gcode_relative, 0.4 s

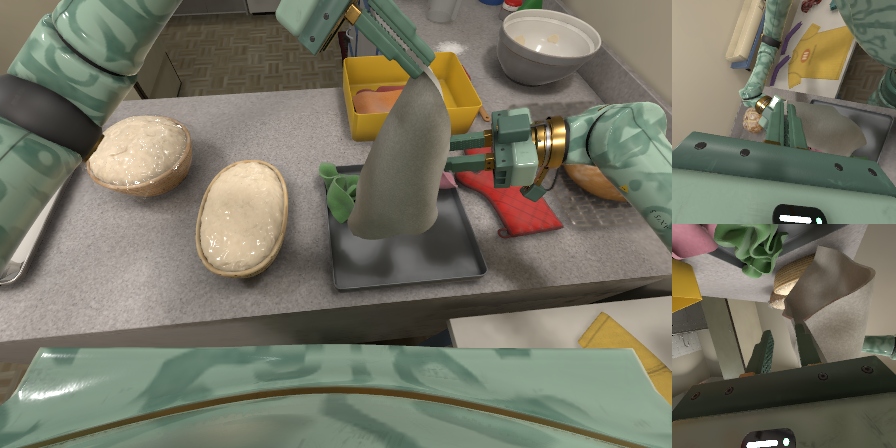R 424 -164 213, 20 91 -37, -98 21 -1, 30. L 371 -75 396, -39 -77 -51, -20 61 -77, 3. Base. Head 0 60. Camera 105 0 549, 50 0 -87, 0 -100 0

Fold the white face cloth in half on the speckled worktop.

T2 G91 G1 X0.0 Y0.0 Z0.0 A0.0 B0.0 C0.0 S5.0
